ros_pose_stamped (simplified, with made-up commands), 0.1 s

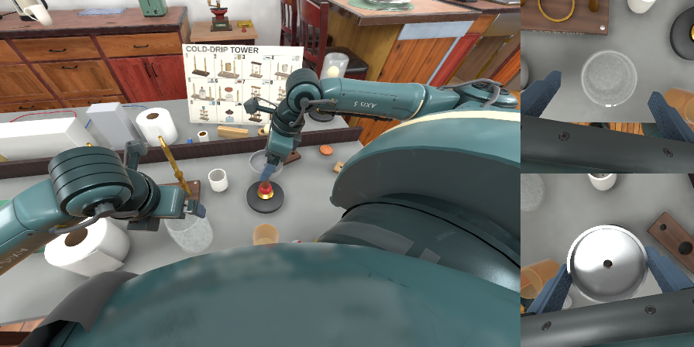R 357 -276 167, 21 21 -95, 70 -71 0, 90. L 360 -25 176, 26 -20 -94, -63 -78 -1, 110. Base. Head -38 50. Camera 90 -47 541, 51 -39 -77, -61 -79 0
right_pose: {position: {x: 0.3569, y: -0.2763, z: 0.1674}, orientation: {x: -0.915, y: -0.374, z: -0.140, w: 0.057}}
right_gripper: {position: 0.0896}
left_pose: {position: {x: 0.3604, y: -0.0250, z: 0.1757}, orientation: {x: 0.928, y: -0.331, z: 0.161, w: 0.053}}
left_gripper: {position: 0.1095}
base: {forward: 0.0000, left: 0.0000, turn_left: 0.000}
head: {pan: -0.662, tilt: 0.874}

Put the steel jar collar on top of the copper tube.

right_pose: {position: {x: 0.3548, y: -0.2754, z: 0.1566}, orientation: {x: -0.915, y: -0.374, z: -0.140, w: 0.057}}
right_gripper: {position: 0.0837}
left_pose: {position: {x: 0.3604, y: -0.0251, z: 0.1757}, orientation: {x: 0.928, y: -0.331, z: 0.161, w: 0.053}}
base: {forward: 0.0001, left: 0.0003, turn_left: 0.000}
head: {pan: -0.660, tilt: 0.873}
